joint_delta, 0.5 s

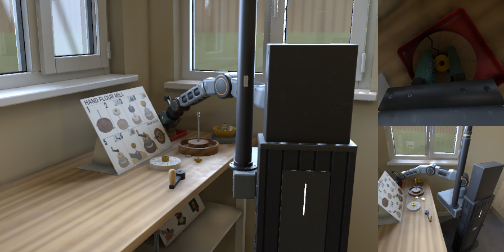R joints -45 74 42 0 16 0, 602 545 834, 52 53 -67, 71 -71 0, 26. Torso joints 463. Base. Camera -1286 192 1274, 97 12 -22, 12 -99 0

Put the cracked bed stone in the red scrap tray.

R501501504503495497488
